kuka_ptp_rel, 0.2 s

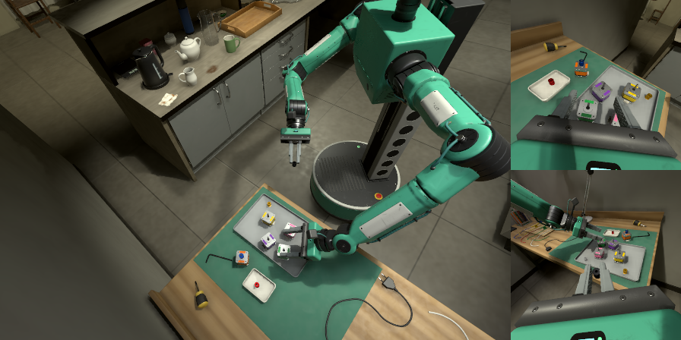R joints 60 -9 -74 85 -130 38 7, 498 379 984, 16 91 -38, 98 -17 0, 15. L joints -29 111 -22 90 -119 -26 40, 569 658 894, 83 -20 -52, -24 -97 -1, 71. Torso joints 609. Camera 608 938 1735, 4 -58 -81, -99 6 -10

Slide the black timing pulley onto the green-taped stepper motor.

R: GRIP(0.0)
L: PTP_REL {A1 -1.39, A2 0.37, A3 -0.66, A4 -2.21, A5 -1.97, A6 -4.16, A7 1.56}
